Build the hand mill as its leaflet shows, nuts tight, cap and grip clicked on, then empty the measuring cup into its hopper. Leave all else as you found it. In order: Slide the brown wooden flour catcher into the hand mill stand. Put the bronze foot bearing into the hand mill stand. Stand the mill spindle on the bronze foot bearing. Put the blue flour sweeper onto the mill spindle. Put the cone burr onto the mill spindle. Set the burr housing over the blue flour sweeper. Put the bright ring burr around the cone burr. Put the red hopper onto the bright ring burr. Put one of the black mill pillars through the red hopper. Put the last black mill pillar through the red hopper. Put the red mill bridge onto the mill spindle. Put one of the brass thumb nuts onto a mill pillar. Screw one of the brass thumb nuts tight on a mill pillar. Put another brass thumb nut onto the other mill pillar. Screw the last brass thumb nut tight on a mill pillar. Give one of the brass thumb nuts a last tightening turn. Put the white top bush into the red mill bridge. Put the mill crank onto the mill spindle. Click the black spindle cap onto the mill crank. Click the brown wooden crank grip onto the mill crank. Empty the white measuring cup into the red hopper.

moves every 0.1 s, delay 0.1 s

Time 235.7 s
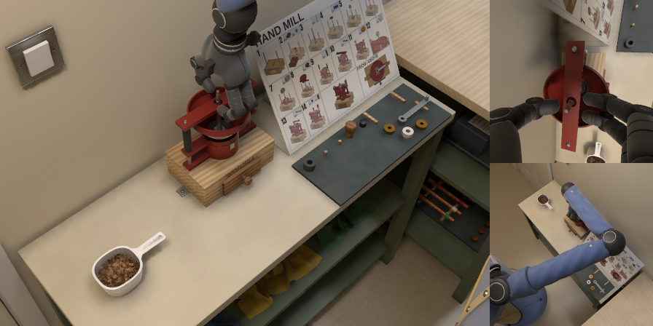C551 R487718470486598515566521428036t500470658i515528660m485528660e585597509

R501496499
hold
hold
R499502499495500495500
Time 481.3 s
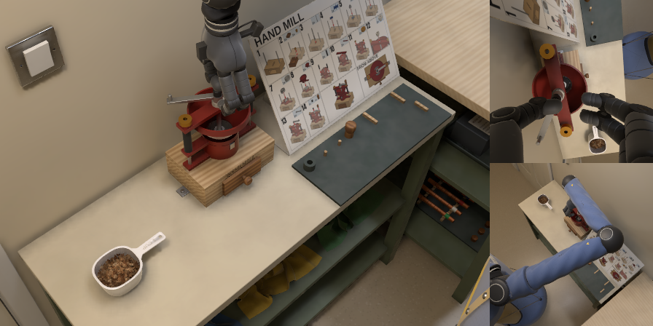C551 R490710464500600501548501412028t500474659i515525660m485525660e584591506

R522486504499501500500t500496499e522479501
R539496508499502500500t500500498e536490511
R549509513499504500500t500502498
R548519515499504500500
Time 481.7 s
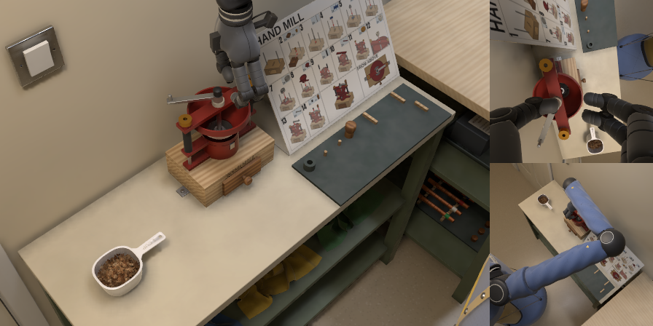C551 R499707466500600500546500411038t500468660i515528660m485528660e593585508

R545528516500504499500t500501499
R542531516500503499500
R540532516500502499500
R541533516500502499500
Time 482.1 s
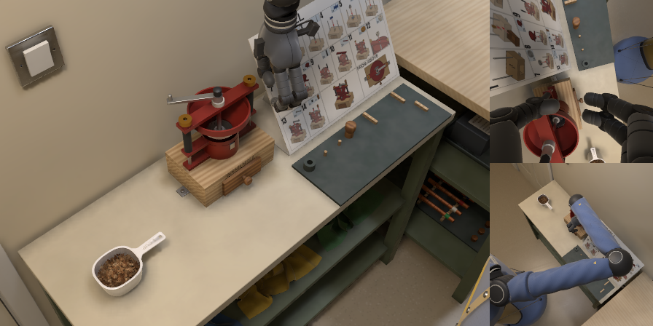C551 R519718473500600499541499409036t500470659i515529660m485529660e611593516

R540534516500503500500
R540535516500503500500
R540535517
R540535516500502500500
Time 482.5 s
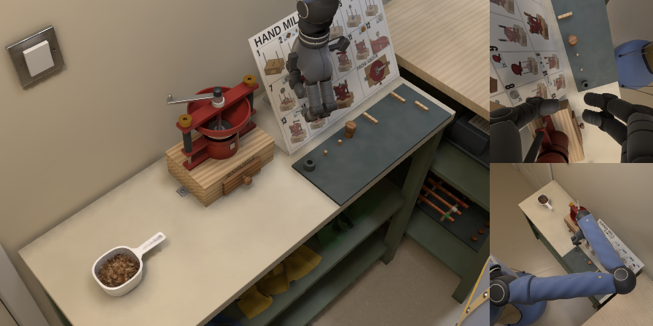C551 R536733481500600499538499407036t500470659i515529660m485529660e627605522

R540535516
R539534515500501500500
R536531514501501500500
R533528512501501500500
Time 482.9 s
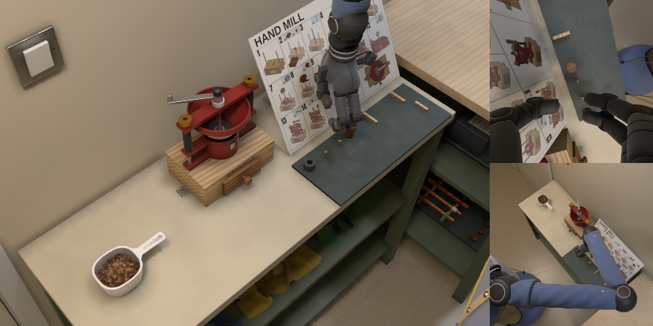C551 R553749488500600498536498407036t500470659i515529660m485529660e644616524

R524520509e529522500
R517514506e521523499
R508506503e512515499
Re506506500
